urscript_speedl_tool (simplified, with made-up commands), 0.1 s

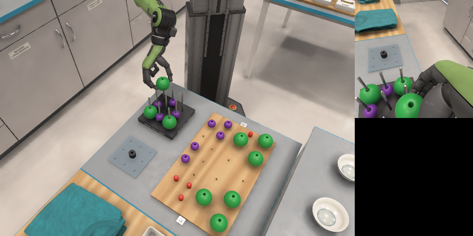R -59 723 737, 39 86 -33, -88 26 -39, 45, tips 15 16 124, 24 76 126, 6 75 125, -10 42 56. Base. Camera 843, 0 79 62, 100 0 0

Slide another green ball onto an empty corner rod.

speedl(in_tool([-0.057, 0.027, 0.114, 0.13, -0.08, -0.25]), a=5)
rq_move(176)
set_thumb([0.000, 0.000, 0.000])
set_index([0.000, 0.000, 0.000])
set_middle([0.000, 0.000, 0.000])
set_ring([0.000, 0.000, 0.000])
set_base([0.000, 0.000, 0.00])
